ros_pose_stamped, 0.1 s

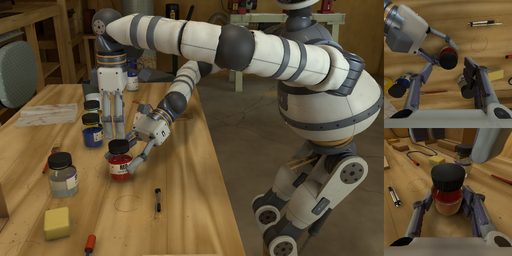R 552 211 787, 60 68 -42, 75 -66 0, 61. L 555 215 888, 0 0 -100, 6 100 0, 70. Camera 435 975 1209, -7 -91 -40, -100 7 0
right_pose: {position: {x: 0.5519, y: 0.2112, z: 0.7869}, orientation: {x: -0.769, y: -0.347, z: -0.490, w: 0.219}}
right_gripper: {position: 0.0607}
left_pose: {position: {x: 0.5551, y: 0.2151, z: 0.8882}, orientation: {x: 0.029, y: 1.000, z: 0.001, w: 0.001}}
left_gripper: {position: 0.0700}

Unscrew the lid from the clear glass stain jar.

right_pose: {position: {x: 0.5520, y: 0.2113, z: 0.7849}, orientation: {x: -0.770, y: -0.347, z: -0.489, w: 0.219}}
right_gripper: {position: 0.0509}
left_pose: {position: {x: 0.5562, y: 0.2160, z: 0.8591}, orientation: {x: 0.033, y: 0.999, z: 0.001, w: 0.001}}
